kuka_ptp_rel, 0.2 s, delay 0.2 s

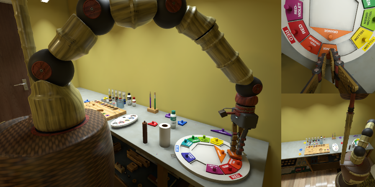R joints 29 44 31 60 1 44 11, 649 -343 50, 0 1 -100, 65 76 0, 9. Torso joints 337. Base. Camera 18 -541 446, 54 80 -25, 82 -56 -3

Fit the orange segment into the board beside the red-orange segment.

PTP_REL {A1 -0.02, A2 0.26, A3 0.06, A4 -0.11, A5 0.00, A6 -0.21, A7 0.01}
GRIP(0.3)
